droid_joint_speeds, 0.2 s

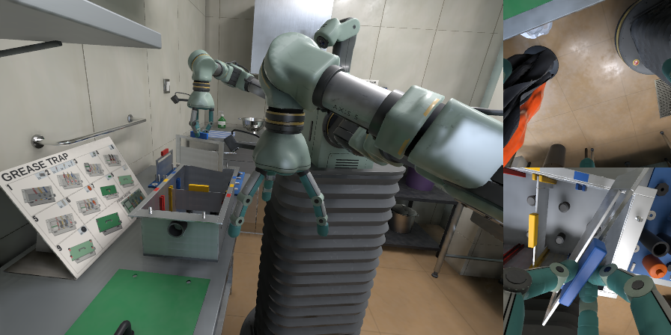R joints 113 37 -95 108 -107 110 -26, 452 -149 301, 2 3 -100, -47 -88 -3, 4, tips 0 -17 145, 5 4 146, -5 4 146. L joints 120 88 -95 132 -124 138 -96, 284 410 276, 0 0 -100, 0 -100 0, 142, tips 0 82 147, 71 -41 147, -71 -41 147. Torso joints 433. Base. Camera 382 790 492, -13 -94 -32, -99 11 7

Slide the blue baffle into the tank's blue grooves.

[-0.05, -0.12, 0.07, 0.08, 0.03, -0.05, 0.14, 0.73, 0.000, 0.000, 0.000, 0.000, 0.000, 0.000, 0.000, 0.000, 0.000, 0.00, -0.01, 0.00, 0.00, 0.00, 0.00, 0.01, 0.00, 0.000, 0.000, 0.000, 0.000, 0.000, 0.000, 0.000, 0.000, 0.000, 0.000, 0.000, 0.000, 0.00]
